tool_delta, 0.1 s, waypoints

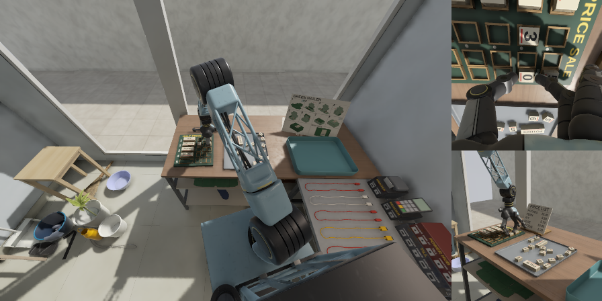R -128 861 775, 0 100 4, -3 -4 100, 34, tips 0 -30 176, 30 113 167, 0 27 178, -30 115 165. Camera 908, 0 78 62, 100 0 0

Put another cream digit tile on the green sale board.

R498502487500501501503t500499500i500503499m500504501r500500500
